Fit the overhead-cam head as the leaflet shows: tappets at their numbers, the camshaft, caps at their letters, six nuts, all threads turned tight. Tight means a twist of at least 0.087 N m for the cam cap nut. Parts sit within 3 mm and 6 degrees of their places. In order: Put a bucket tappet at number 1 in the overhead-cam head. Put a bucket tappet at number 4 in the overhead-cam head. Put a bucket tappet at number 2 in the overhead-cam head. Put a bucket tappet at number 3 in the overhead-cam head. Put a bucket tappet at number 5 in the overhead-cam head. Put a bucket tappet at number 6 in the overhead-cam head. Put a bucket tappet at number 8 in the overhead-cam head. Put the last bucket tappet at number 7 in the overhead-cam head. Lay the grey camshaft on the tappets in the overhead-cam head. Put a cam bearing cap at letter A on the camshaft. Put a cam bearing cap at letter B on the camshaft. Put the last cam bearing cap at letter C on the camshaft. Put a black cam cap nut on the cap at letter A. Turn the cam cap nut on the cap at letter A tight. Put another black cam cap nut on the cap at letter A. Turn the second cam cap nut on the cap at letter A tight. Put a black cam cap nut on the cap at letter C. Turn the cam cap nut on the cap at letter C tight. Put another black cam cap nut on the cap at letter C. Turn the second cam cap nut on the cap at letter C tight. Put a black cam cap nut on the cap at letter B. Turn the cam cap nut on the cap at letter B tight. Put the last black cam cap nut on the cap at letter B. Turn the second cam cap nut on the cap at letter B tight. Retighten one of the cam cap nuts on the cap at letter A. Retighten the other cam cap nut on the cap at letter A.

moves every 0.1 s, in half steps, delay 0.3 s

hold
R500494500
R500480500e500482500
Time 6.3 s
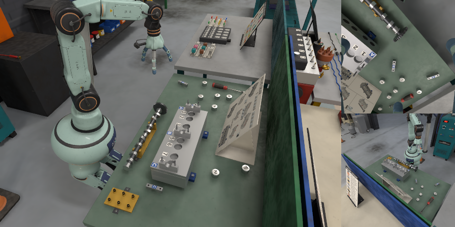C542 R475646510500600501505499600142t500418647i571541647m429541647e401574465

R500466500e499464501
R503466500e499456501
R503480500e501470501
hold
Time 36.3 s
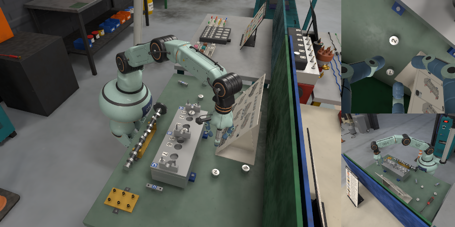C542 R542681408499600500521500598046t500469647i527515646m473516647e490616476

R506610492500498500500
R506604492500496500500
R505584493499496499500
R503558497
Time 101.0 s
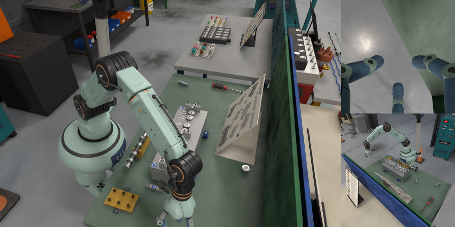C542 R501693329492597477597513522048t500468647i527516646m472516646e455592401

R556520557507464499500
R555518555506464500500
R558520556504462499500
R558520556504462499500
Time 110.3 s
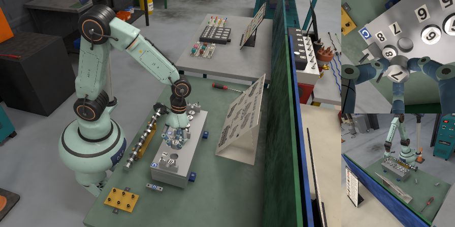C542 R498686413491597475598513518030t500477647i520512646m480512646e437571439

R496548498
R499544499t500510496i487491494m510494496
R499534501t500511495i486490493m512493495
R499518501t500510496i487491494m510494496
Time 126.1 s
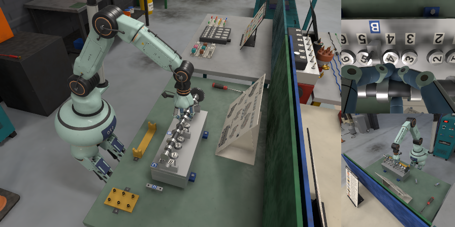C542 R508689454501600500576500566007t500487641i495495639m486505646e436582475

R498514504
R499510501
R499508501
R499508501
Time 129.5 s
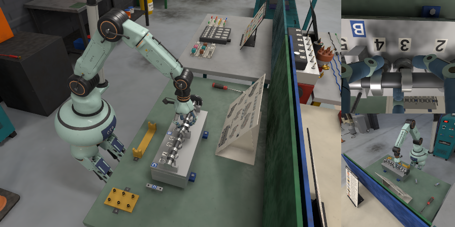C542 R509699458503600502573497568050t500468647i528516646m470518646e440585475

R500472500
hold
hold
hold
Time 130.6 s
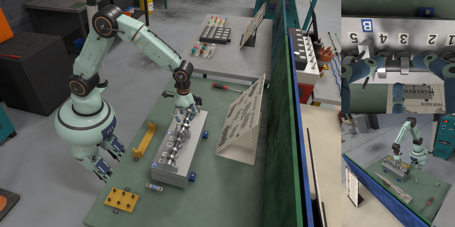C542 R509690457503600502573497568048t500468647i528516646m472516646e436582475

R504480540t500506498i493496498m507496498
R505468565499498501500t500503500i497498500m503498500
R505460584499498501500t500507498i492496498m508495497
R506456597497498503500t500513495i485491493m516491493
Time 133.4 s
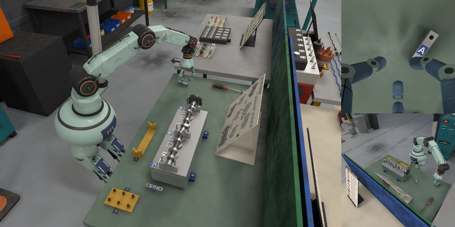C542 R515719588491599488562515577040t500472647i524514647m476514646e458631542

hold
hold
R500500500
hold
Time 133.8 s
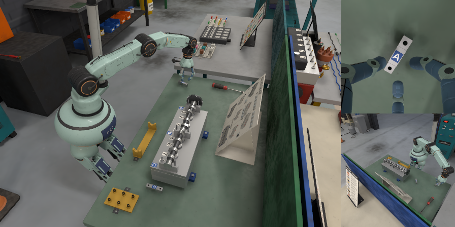C542 R516723595490599488562515577040t500472647i524514647m476514646e458641547

R499502501
R494510500
R490520501
R490528501
R490532501500498500500
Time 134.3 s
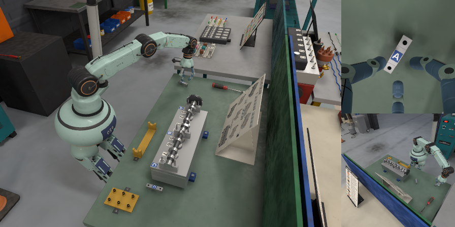C542 R516723595490599488562515577040t500472647i524514647m476514646e458640546

R494530500
R497524500
R500514500
hold
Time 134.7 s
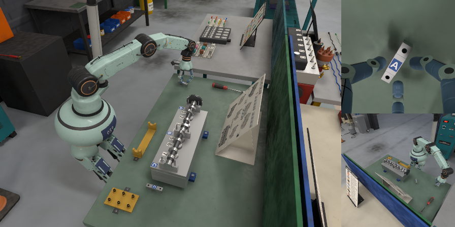C542 R513729595490599488561515577040t500472647i524514647m476514646e458641547

hold
Rt500506500i496497500m504498500
hold
Rt500506500i495497500m504498500
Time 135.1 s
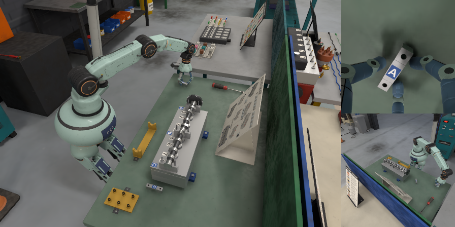C542 R513732595490599488561515577040t500472647i524514647m476514646e458642547

Rt500506500i495497500m504498500
Rt500506500i495497500m504498500
Rt500503500i495497500m504498500
Rt500500499i500500499m504497500
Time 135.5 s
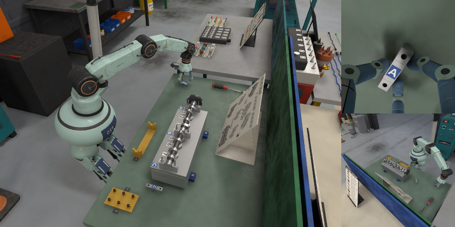C542 R513732595490599488561515577028t500479647i519511647m480511646e458642547

Rm504497500
Ri501500499m505497500
Rm505496500
Rm501498499
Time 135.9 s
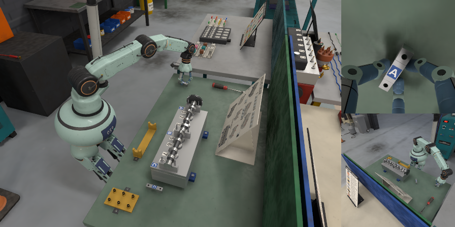C542 R513731595490599488561515577024t500479647i517511647m483510647e458642547

Rt500508497i493495497m507495495
Rt500514494i485491493m514491491
Rt500518492i481488489m519488488
Rt500516492
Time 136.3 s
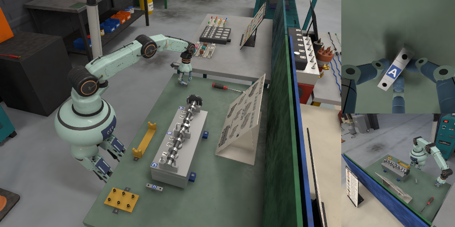C542 R513732595490599488561515577022t500479647i517510646m487509647e458642547

Rt500517492i490490493m511488492
Rt500518491i492491494m509489493
hold
hold
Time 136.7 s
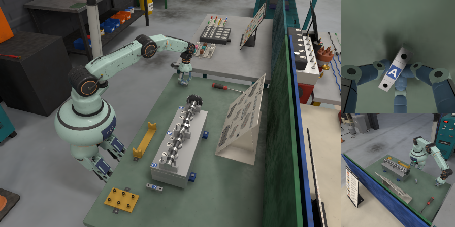C542 R513732595490599488561515577010t500480646i507508642m495508643e458642547

R500480497499502499500
R500460492500506497500m508488493
R503448470502522496500i493490495m508487493
R504444448500540494500
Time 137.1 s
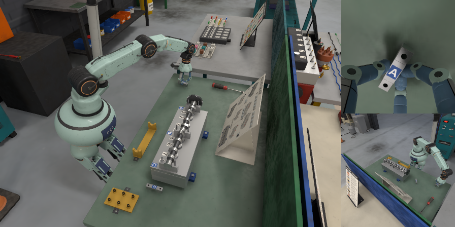C542 R513730595491599488562515577010t500480646i507508643m495508643e458641547

R507442430499554493500
R506444422500560492500
R504444418500562492500
R504446418502562493500i493489494m507486493
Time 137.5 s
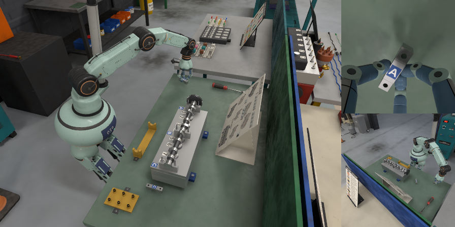C542 R514719585492599491581512558010t500480646i508507643m495508643e458624539

R507446418502564493500
R507444418502564496500
R506446420502562496500
R506446417502564496500
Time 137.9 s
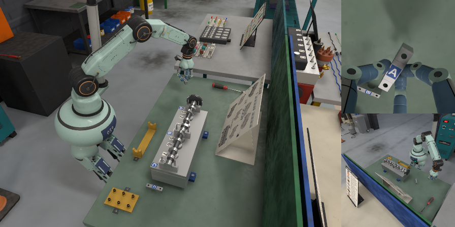C542 R516707567495600496599505515010t500480646i508507643m495507643e455607525

R506446417503564497500i494489494
R507446418503562497500
R507446418503562497500i495489494m506486493
R506444420503564497500
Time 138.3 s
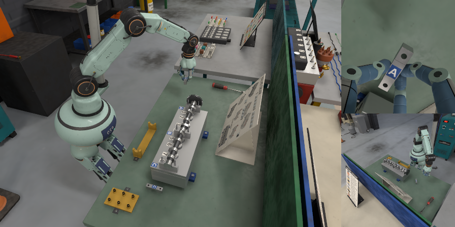C542 R517695549497600500594503467010t500480646i508507643m495507643e450596513

R506444420504564499500
R507448418504562502500
R507454415504562502500
R507462415504562502500i496489496m505486494
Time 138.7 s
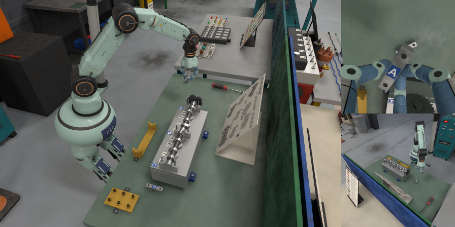C542 R519685534500600504573503432010t500480647i508507643m495507643e446589505

R506474414506564500500
R505486412507562502500
R506502408505562503500
R506514408505562503500
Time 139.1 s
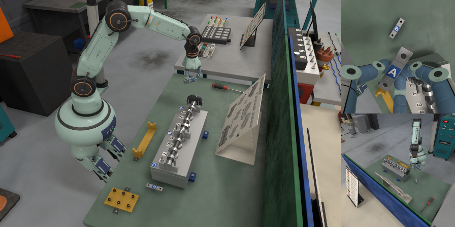C542 R521675514502600509528508404010t500480647i508507643m495507643e440583493

R506522417505556503500t500519490m504485494
R505526428505548503500
R504532451503532503500
R501534477501516501500
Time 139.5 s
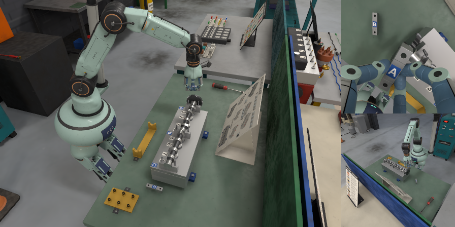C542 R522677497504599512488513402010t500480647i508507643m495507643e439583488

R500522494
R500508500t500520490i497489496m503485494
hold
hold
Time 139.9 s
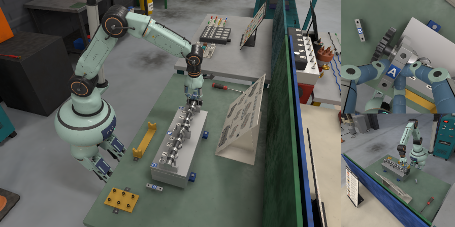C542 R523683488505599514468515407010t500479647i508506643m494506643e441585483

R497506503500500497500
R493512504500502497500
R494514503
R499514501
R500518500i498489496m503486495
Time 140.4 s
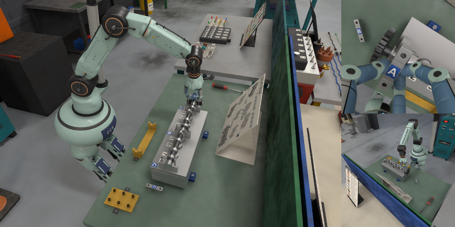C542 R523685488506599514468515407010t500479647i508506643m494506643e441585483

R500520500
R500520500
R500520500t500516492i499492497m504493496
R500512500t500505498i500497499m501496499
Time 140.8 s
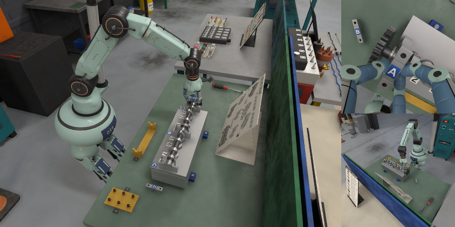C542 R522688488506599514467515407010t500479647i508506643m494506643e442586483

R501502501t500499500i501500500m499500500
Rt500497500i502501500m496501500
R500498503t500497500i503501500
R500492503t500497500
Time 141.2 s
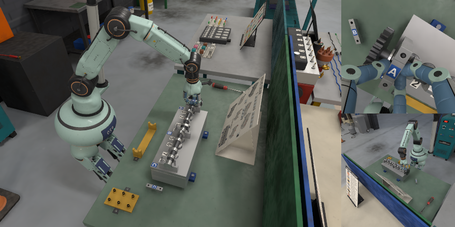C542 R522691488506599514467515407011t500479647i509507643m495507644e444586483

R500484503t500497500
R501488501m499500500
Rt500498500
hold
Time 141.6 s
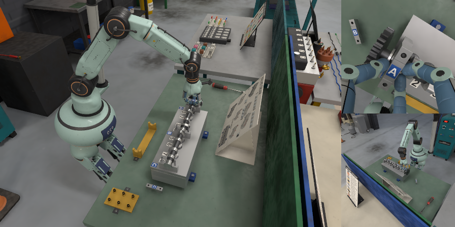C542 R522690488506599514467515407017t500476647i511508643m491508644e443586483

hold
R500480500
R500460503500498500500t500493500i507504501m490505501
R501454513500494500500t500496500i510505502m488505502
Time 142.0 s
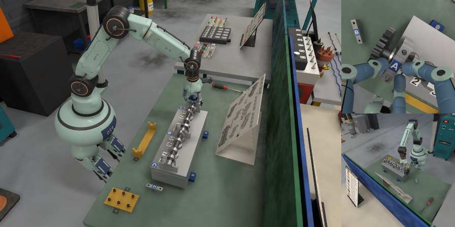C542 R522689489506599514467515407018t500475646i512508643m491508644e443586483

R503460527500486500500t500499500i510505502m488505502
R507476558499470501500i507503502m493502502
R509494588499454501500m496501501
R511516603499446501500i503501501
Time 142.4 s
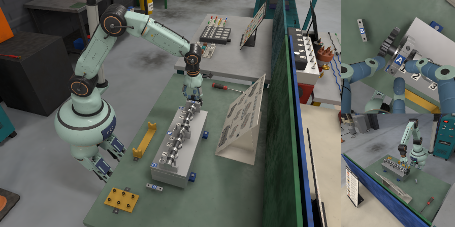C542 R522680492506599514472515405034t500471646i519512645m480513645e440584485

R510534601500446503500
R507562583501458501500
R505586563503468500500
R503600543501478499500m499500500
